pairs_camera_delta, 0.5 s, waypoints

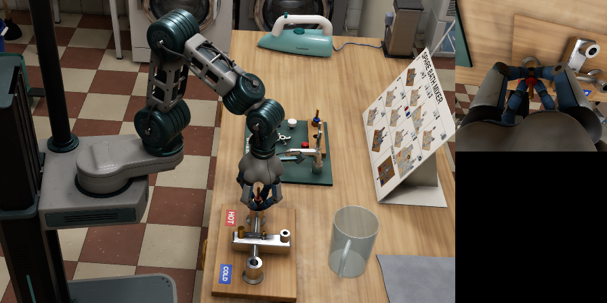R 78 125 1634, -4 77 63, -62 48 -62, 20, tips 0 -19 157, 19 0 157, 0 20 157, -20 0 157. Base. Camera 1221, 3 -77 -63

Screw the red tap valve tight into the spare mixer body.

position x=-1 y=+0 z=-1 rotation rx=-1.8 ry=+40.0 rz=+32.7 grip=-15 thumb thumb_x=+0 thumb_y=+3 thumb_z=-1 index index_x=-6 index_y=+0 index_z=-2 middle middle_x=+0 middle_y=-6 middle_z=-2 ring ring_x=+6 ring_y=+0 ring_z=-2 | base forward=+0 left=+0 turn_left=+0.0
